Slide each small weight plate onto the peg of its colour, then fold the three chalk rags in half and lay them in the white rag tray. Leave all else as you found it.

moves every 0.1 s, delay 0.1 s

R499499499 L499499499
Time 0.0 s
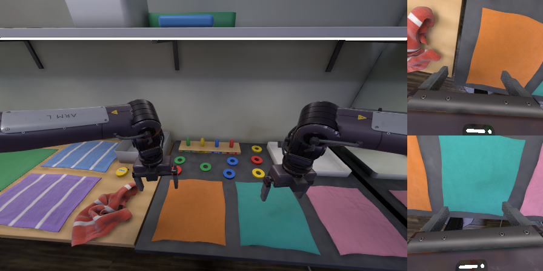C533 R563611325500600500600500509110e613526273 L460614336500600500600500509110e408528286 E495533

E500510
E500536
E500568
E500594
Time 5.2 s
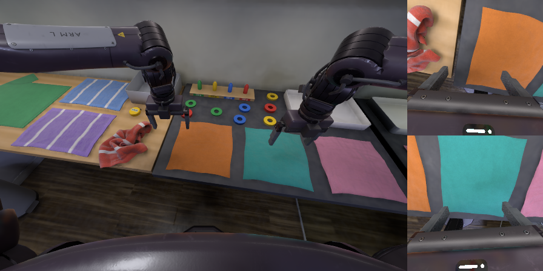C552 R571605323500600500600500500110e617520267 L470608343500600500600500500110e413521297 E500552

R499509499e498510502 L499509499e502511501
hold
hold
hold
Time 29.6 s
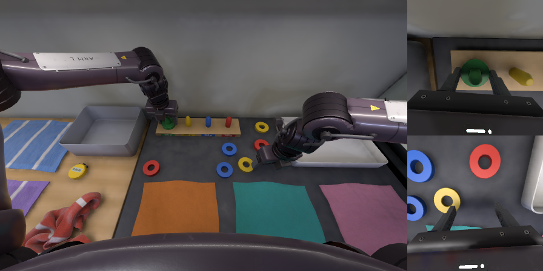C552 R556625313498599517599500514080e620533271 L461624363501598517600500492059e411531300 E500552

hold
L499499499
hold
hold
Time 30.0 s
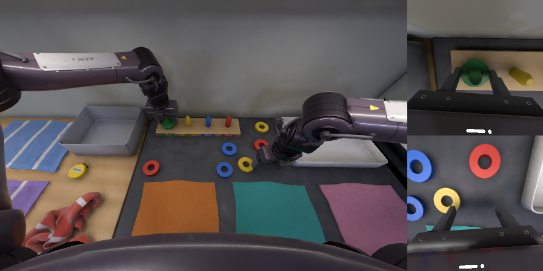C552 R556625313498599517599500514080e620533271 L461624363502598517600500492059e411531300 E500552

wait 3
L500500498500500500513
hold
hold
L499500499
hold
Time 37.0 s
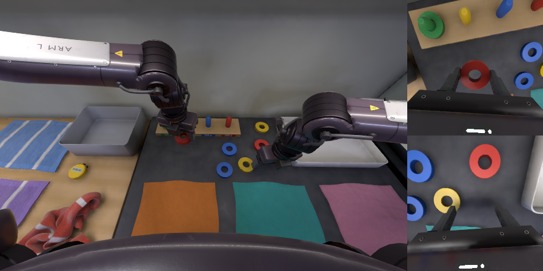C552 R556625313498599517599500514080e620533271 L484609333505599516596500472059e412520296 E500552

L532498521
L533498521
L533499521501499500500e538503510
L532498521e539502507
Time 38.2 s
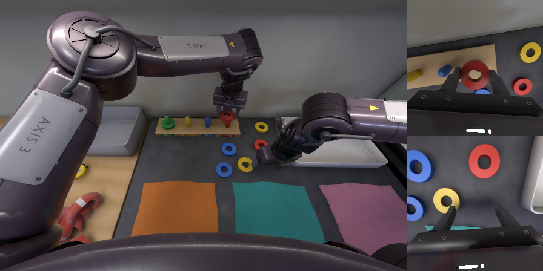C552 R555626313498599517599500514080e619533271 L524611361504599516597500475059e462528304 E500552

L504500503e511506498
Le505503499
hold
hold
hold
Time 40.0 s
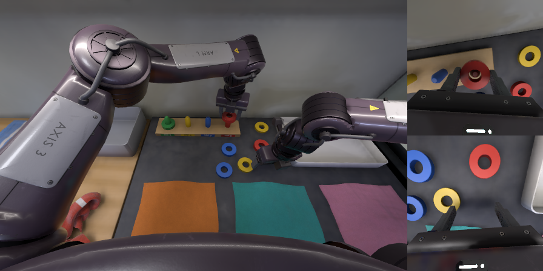C552 R555626313498599517599500514080e619533271 L526614362504599517597500475059e466531304 E500552

L499503498
L499504498
L499504498
L499504499
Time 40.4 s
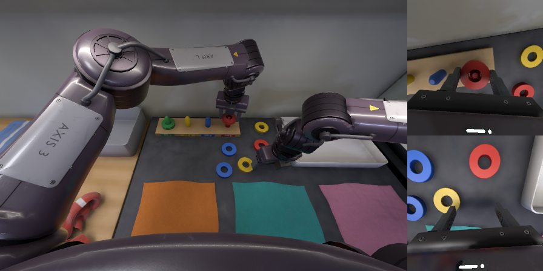C552 R555626313498599517599500514080e619533271 L526617362504598517597500475059e466532304 E500552

L499504499
L499504498
L498504498
L498504499
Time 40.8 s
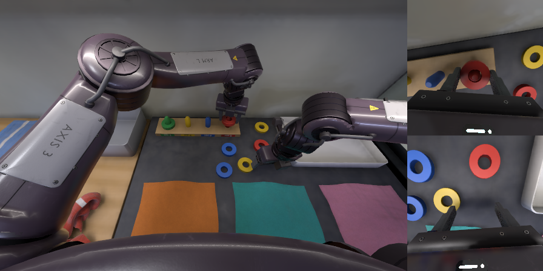C552 R555626313498599517599500514080e619533271 L527619362504598517597500475059e466534304 E500552

L498504499
L499503498
L499503498
L499504498
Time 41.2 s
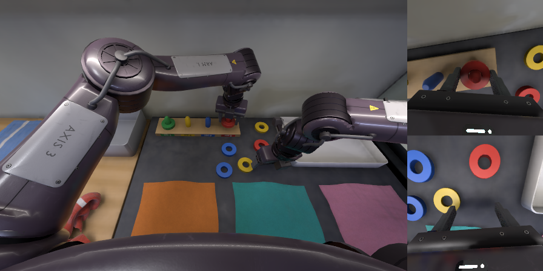C552 R555626313498599517599500514080e619533271 L526622362504598517597500475059e466535305 E500552

L499504499
L499504499
L498504498
L498503498
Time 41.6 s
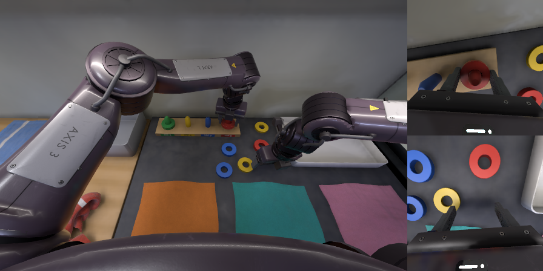C552 R555626313498599517599500514080e619533271 L526624362504599517597500475059e466537305 E500552

L499503499
L499503499
hold
L499501498
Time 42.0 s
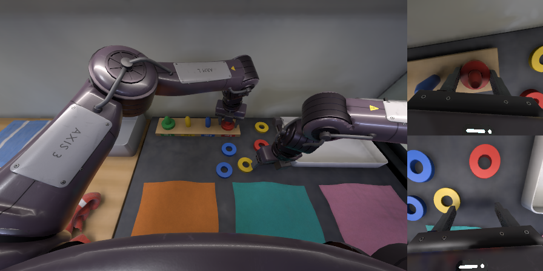C552 R555626313498599517599500514080e619533271 L526626362504598517597500475059e466538305 E500552

hold
L499498499
hold
hold
L498498498
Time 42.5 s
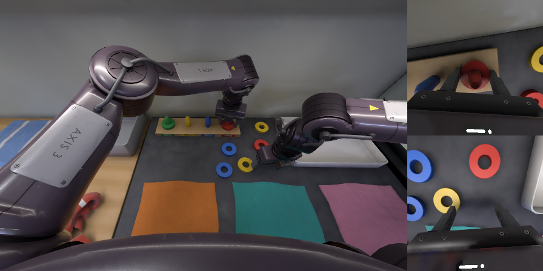C552 R555626313498599517599500514080e619533271 L526626362504598517597500475059e466538305 E500552

hold
hold
L499499498500500499514
hold
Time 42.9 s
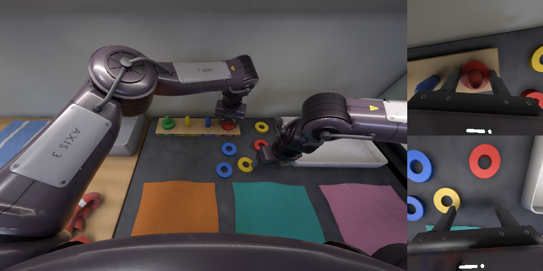C552 R555626313498599517599500514080e619533271 L526626362504598517597500475059e466538305 E500552

hold
hold
hold
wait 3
L499491499
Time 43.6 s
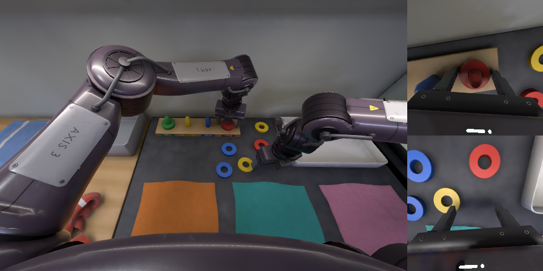C552 R555626313498599517599500514080e619533271 L526626362505598517597499475073e466538306 E500552

L498482498
L493473494
L486469489
L479469485
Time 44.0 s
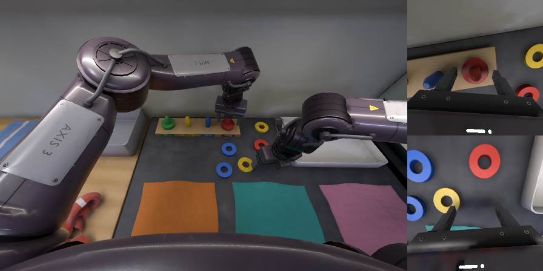C552 R555626313498599517599500514080e619533271 L525619361505598517597499475073e463534305 E500552

L475472481
L470479481e466482498
L465486482
L462491482
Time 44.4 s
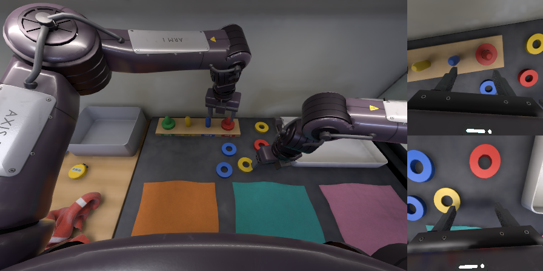C552 R555626313498599517599500514080e619533271 L515607354505598517597499475073e448525305 E500552

L460493483
L459494483
L459494483e462494489
L459494483e464492486
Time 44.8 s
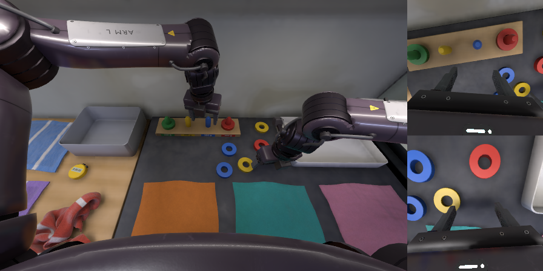C552 R556626313498599517599500514080e620533271 L498604347505598517597499475073e429522303 E500552

L460494482e466488482
L461496480499501501500e467490481
L462498478499502501500e467497481
L462499476498502501500
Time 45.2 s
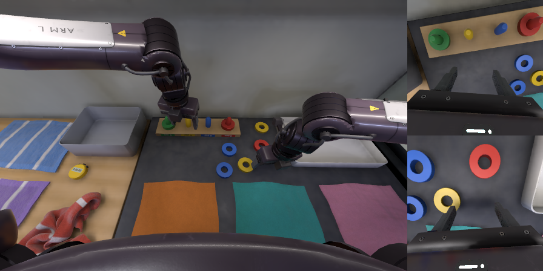C552 R556626313498599517599500514080e620533271 L481602339505598517597500474073e413518295 E500552

L462499475497502501500
L463499475497502501500e473495474
L464500474497502501500e475495472
L464499474498503501500e473504473
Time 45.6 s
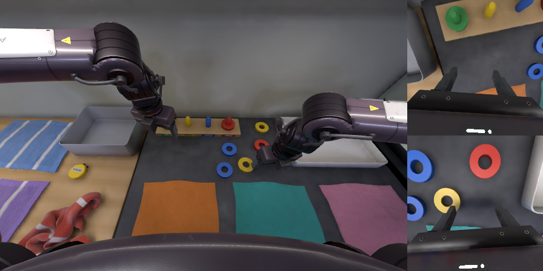C552 R556626313498599517599500514080e620533271 L464602328504599513596500471073e398517284 E500552

L464500475498503501500e474509474
L468500479498502501500
L474500482498501501500
L481499486498501501500
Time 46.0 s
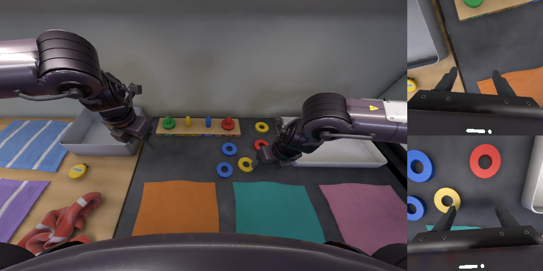C552 R556626314498599517599500514080e620533271 L449602318504599510595500467073e386521271 E500552

L487499490499501501500e494501489
L494500495
hold
L500499499
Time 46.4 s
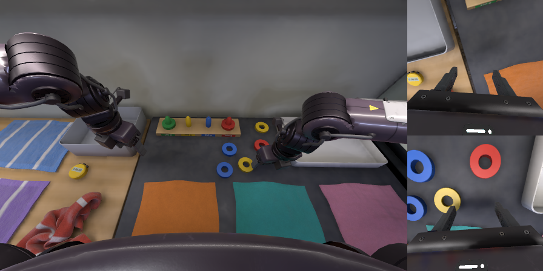C552 R556626314498599517599500514080e620533272 L443602314503600509594500466073e382522266 E500552

L500499499
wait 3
L501500499
hold
hold
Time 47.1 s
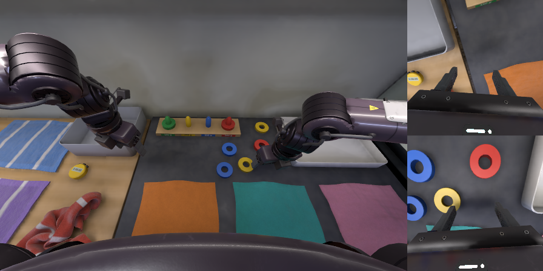C552 R556626314498599517599500514080e620533272 L443602314503600509594500466073e382522266 E500552

hold
R494499500500499500500
R487499501500498500497
R480500502500498500500
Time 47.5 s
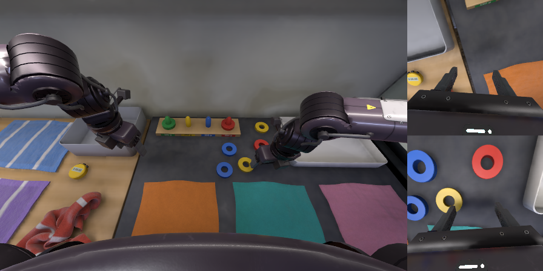C552 R554625314497599517599500516080e619533273 L443602314503600509594500466073e382522266 E500552

R475500503501497500500
R475499502501497500500
R479499501500497501500
R485499501500498501500
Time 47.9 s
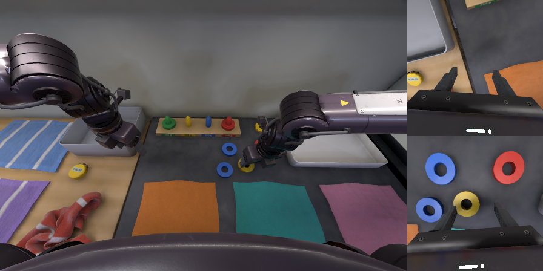C552 R544626315497598517598499520077e612530282 L444602314503600509594500466073e382522266 E500552

R490499500e489496509 L501499499
R494499500500499500500e494494505
hold
R500500499
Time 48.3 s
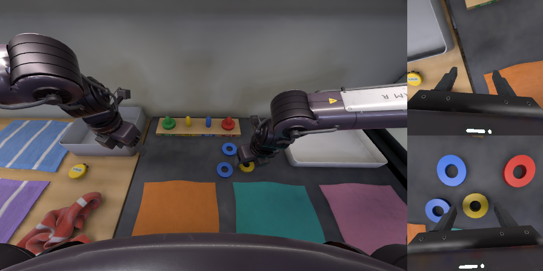C552 R540625316496598517598500522077e608528285 L444602314503600509594500466073e382522266 E500552

hold
hold
hold
R501499499
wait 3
R501502500
R501504500
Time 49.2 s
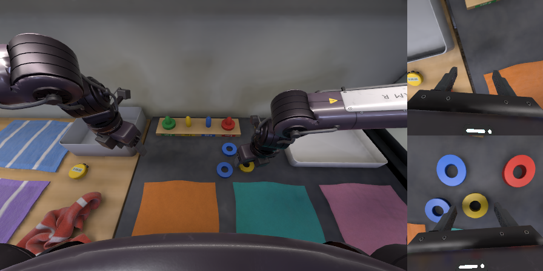C552 R540626316496599517598500522077e608528285 L444602314503600509594500466073e382522266 E500552

R500506499
R500508499
R500508500
R500507500e502510503
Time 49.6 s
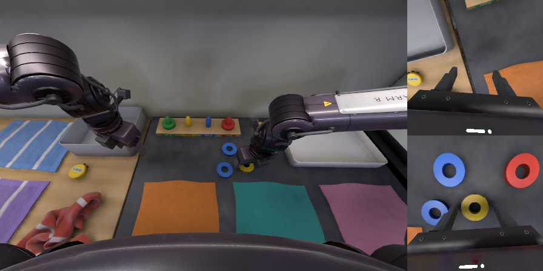C552 R540629316496599517598500521077e608530286 L444602314503600509594500466073e382522266 E500552

R500505500e504512502
R501504499e501509502
Re500504501
hold
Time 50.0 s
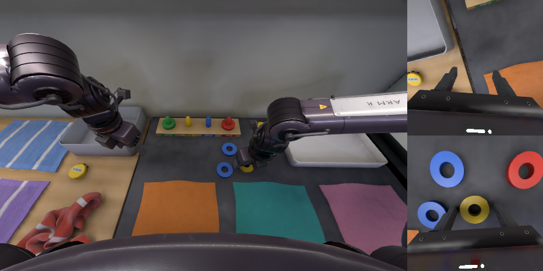C552 R540631316496599517598500522077e608534287 L444602314503600509594500466073e382522266 E500552

hold
hold
R500499499501500500474
hold
hold
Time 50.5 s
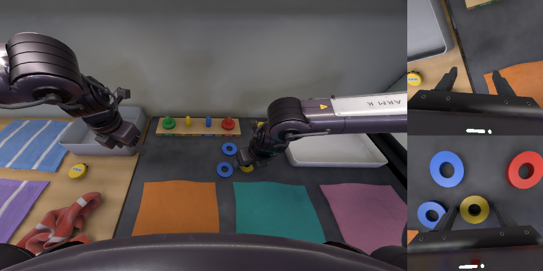C552 R540631316496598517598500522077e608534287 L444602314503600509594500466073e382522266 E500552

hold
hold
hold
hold
hold
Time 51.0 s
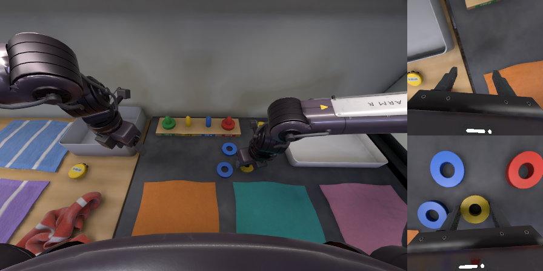C552 R540631316496598517598500522060e608534287 L444602314503600509594500466073e382522266 E500552

R500492500
R499482501
R497472501
R496465501
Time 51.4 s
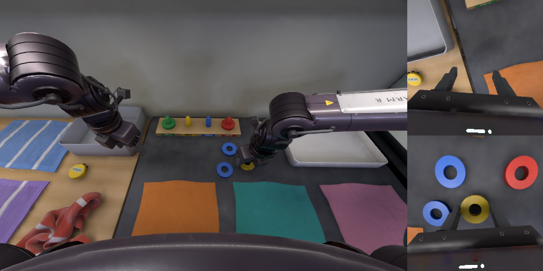C552 R540626316496598517598500521060e609532286 L444602314503600509594500466073e382522266 E500552

R494464504
R490468507e491483501
R484476513e484484508
R479484517e478489515
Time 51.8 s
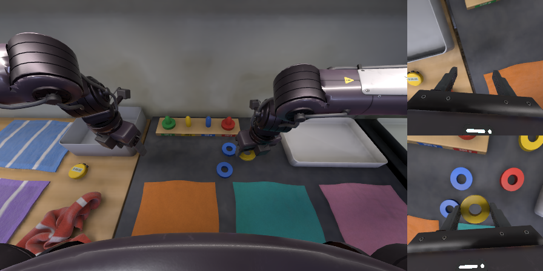C552 R536612319496598518598500522060e607526285 L444602314503600509594500466073e382522266 E500552

R474492521e473493520
R470497524500499500500e469495522
R468499525e466498522
R468499525e467499519
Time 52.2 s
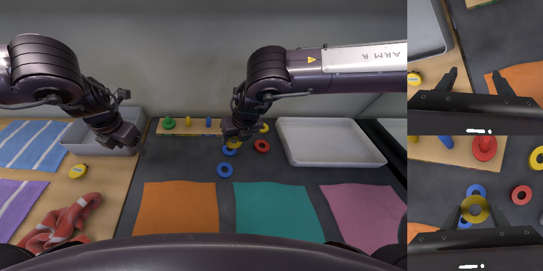C552 R524609329497599517597499522060e595522292 L444602314503600509594500466073e382522266 E500552

R469499524500499501500e467500517
R470499524e466501515
R470498525e464502514
R470499524e463503512
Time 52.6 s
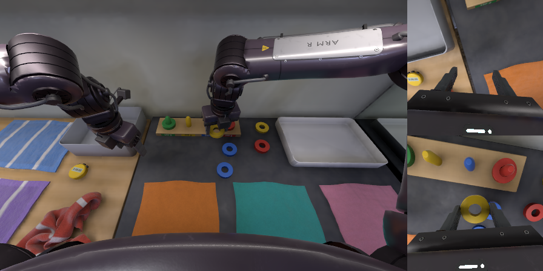C552 R510609341496599516597500523060e580521300 L444602314503600509594500466073e382522266 E500552

R469499525501499500500e462503510
R469499525e461505509
R470498524e460506507
R471499523e460507504
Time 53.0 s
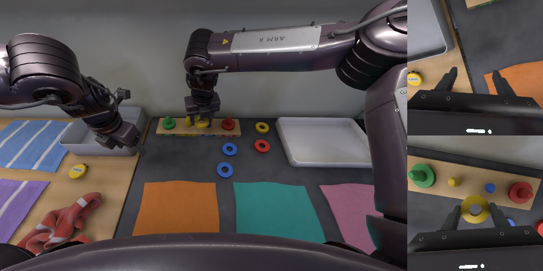C552 R496609352496599516597500524060e564523305 L444602314503600509594500466073e382522266 E500552

R475502521e463509502
R480505517
R486505511500499501500
R491503507
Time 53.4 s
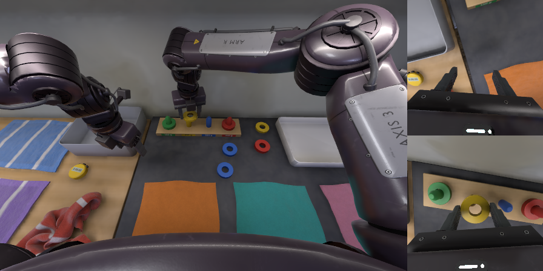C552 R485611361496599516597500524060e548526306 L444602314503600509594500466073e383522265 E500552

R496501503
R499499500501500500500
hold
hold
